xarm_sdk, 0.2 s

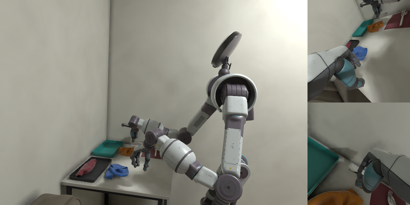R 722 -407 58, 0 -2 -100, 4 -100 2, 0, tips 24 47 133, 27 67 136, 9 54 83. L 513 211 131, 0 0 -100, -83 55 0, 48, tips 21 -24 153, 30 -92 154, 6 -93 154. Base. Camera 266 1400 704, 16 -98 -14, -98 -17 6
right.set_servo_cartesian([721.5, -406.6, 58.3, 178.6, 0.3, 2.4])
right.set_gripper_position(0)
right.move_thumb(24.1, 46.6, 133.3)
right.move_index(27.5, 66.8, 135.8)
right.move_middle(8.5, 54.4, 83.4)
left.set_servo_cartesian([512.8, 211.2, 130.8, -179.9, 0.2, -123.4])
left.set_gripper_position(343)
left.move_thumb(21.0, -24.0, 153.1)
left.move_index(30.3, -92.2, 154.5)
left.move_middle(5.8, -92.6, 154.3)
base.move(0.0, 0.0, 0.0)

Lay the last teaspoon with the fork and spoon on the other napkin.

right.set_servo_cartesian([700.6, -400.5, 63.1, 179.0, 0.0, 6.9])
right.move_thumb(24.4, 49.5, 131.9)
right.move_index(27.9, 64.0, 134.3)
right.move_middle(8.4, 54.3, 84.0)
left.set_servo_cartesian([512.7, 211.1, 130.9, -179.9, 0.2, -123.4])
left.set_gripper_position(348)
left.move_thumb(21.1, -23.7, 153.1)
left.move_index(30.3, -92.3, 154.4)
left.move_middle(5.8, -92.3, 154.1)
base.move(0.0, -0.2, 0.0)
